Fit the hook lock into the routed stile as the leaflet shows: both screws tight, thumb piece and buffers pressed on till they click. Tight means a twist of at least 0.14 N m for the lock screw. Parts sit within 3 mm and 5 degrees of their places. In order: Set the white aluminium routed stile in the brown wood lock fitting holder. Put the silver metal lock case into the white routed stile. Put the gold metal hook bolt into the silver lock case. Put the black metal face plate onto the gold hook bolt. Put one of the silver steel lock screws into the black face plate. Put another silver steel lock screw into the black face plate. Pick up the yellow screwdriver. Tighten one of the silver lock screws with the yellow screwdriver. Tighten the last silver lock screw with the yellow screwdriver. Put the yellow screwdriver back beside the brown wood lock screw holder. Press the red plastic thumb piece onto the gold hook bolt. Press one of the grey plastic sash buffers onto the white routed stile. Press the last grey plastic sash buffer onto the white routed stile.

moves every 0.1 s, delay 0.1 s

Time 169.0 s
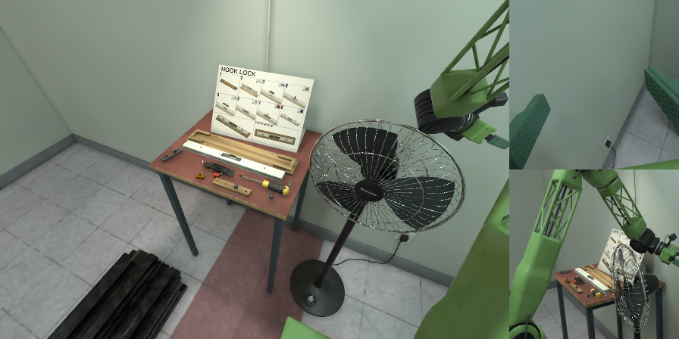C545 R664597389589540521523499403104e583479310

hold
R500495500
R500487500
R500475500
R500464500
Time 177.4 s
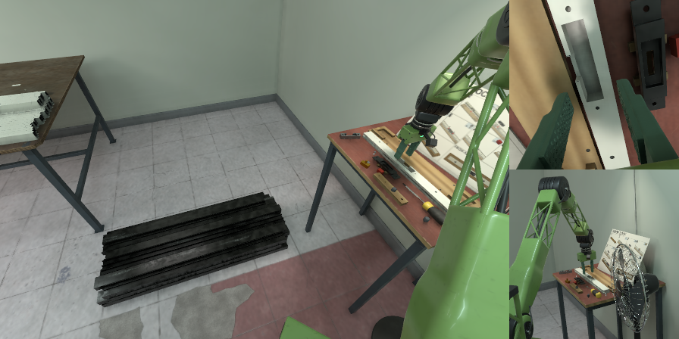C545 R645657427500600500405500468047e609514351

R499514501
R500506500
hold
R500501499
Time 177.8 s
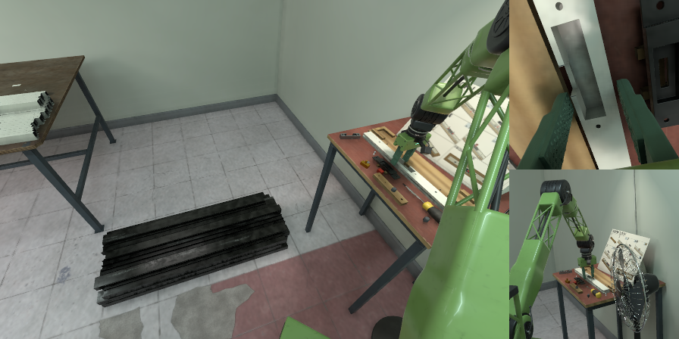C545 R645664427500600500405500468047e611518354

R499500500500500500460
R500500500500500500460
R500500500500500500460
R500500500500500500490
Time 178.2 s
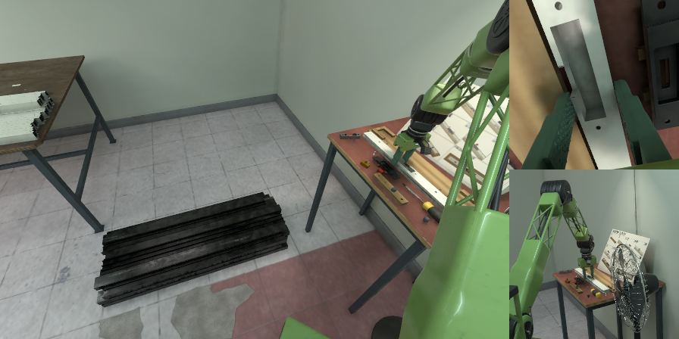C545 R645664427500600500405500468040e611518354

R500500500500500500490
R500500500500500500490
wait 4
R500489500
R500477500
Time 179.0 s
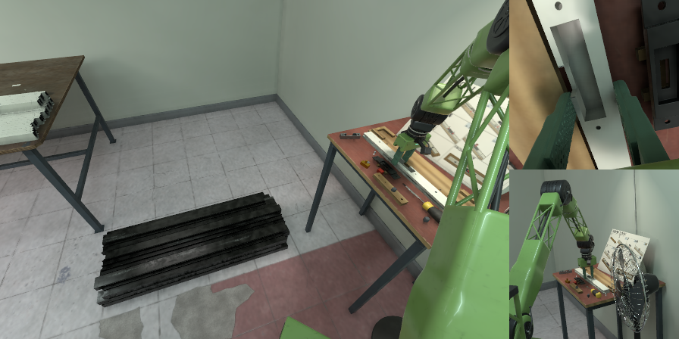C545 R645664426500600500405500468040e611518354

R500463499500501500500
R500457499500504500500
R498461498500511500500
R496472497500518500500
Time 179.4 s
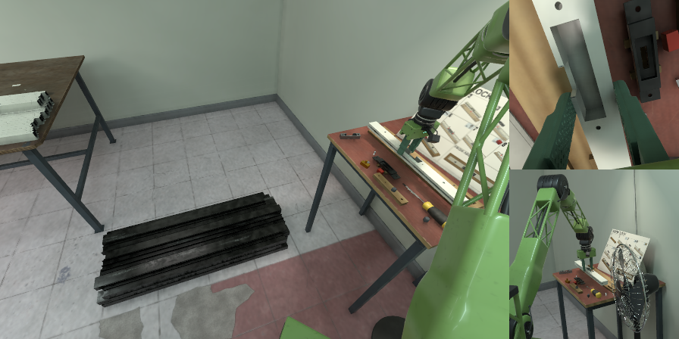C545 R645648426500600500404500473040e608511348

R494486495500527500500
R493493493500534500500
R492498492500536500500
R492499492499537500500
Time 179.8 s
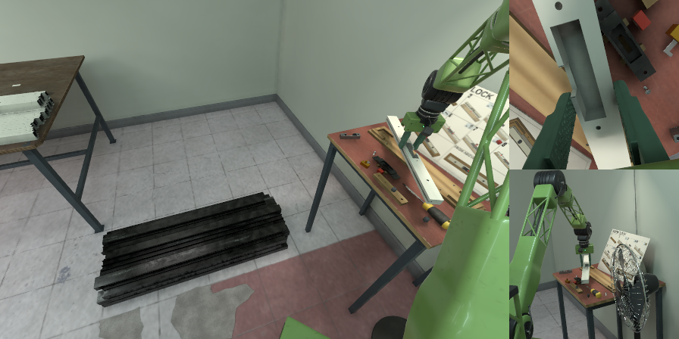C545 R641643423500600500403500524040e605505343

R492499492499537500500
R493499492500537500500
R495499493501538500500
R498499494501538500500
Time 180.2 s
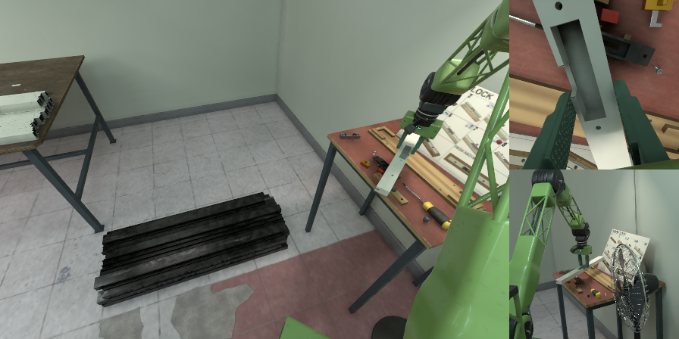C545 R639643420500600500427500569040e603504341

R502499496500538499500
R506498497501538499500
R511498498502538498500
R516498499502537498500
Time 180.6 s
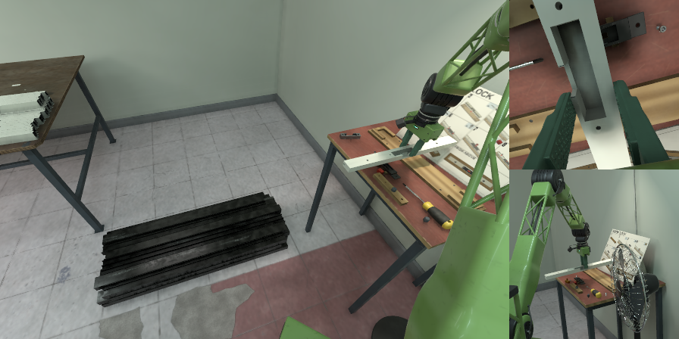C545 R641642419503600502486499599040e603502339

R519498501503537498500
R523498502504538498500
R525497503504538497500
R526498504505538498500
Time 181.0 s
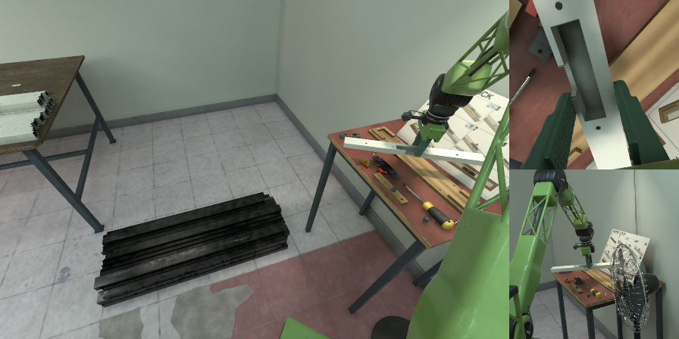C545 R649642419507600504536494593040e606503339

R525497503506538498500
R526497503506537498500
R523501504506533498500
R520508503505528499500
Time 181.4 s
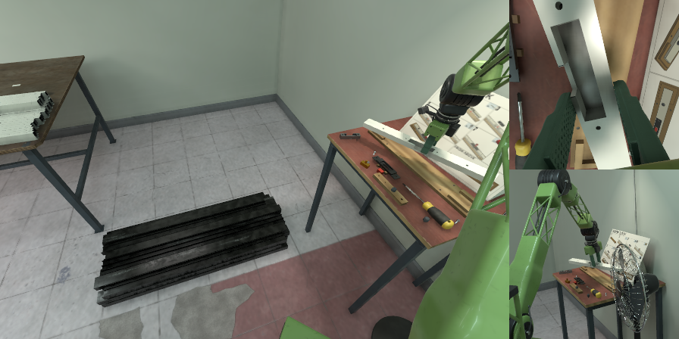C545 R661641421513599506580486558040e610504339

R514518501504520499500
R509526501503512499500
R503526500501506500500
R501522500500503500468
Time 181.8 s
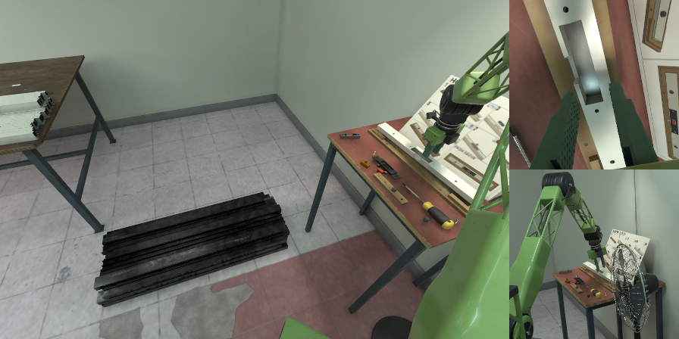C545 R666651422515598508593483532030e615510343

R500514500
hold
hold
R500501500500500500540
